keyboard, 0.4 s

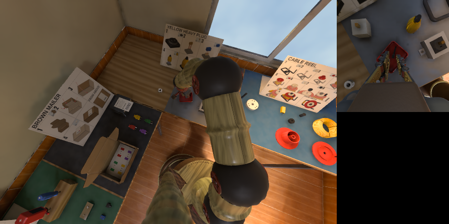R 132 880 472, 24 95 22, 68 0 -73, 22. Base. Camera 1720, 0 93 36, 100 0 0

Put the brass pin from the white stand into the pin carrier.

> d2 r25 w41 k8 q22 l1 z22
